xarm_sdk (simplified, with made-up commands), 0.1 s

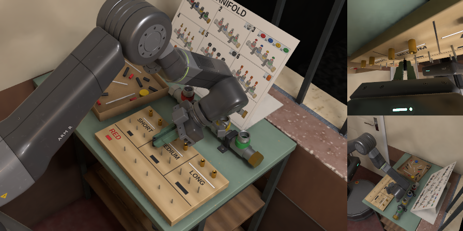R 541 -129 53, -47 61 -64, -79 -61 0, 9. Base. Camera -67 -443 855, 63 29 -72, 47 -88 7
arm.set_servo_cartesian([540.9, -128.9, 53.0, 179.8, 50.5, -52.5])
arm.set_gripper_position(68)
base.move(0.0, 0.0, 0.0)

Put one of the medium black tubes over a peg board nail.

arm.set_servo_cartesian([541.2, -129.0, 47.2, 179.5, 50.0, -52.8])
arm.set_gripper_position(184)
base.move(0.0, -0.1, 0.0)
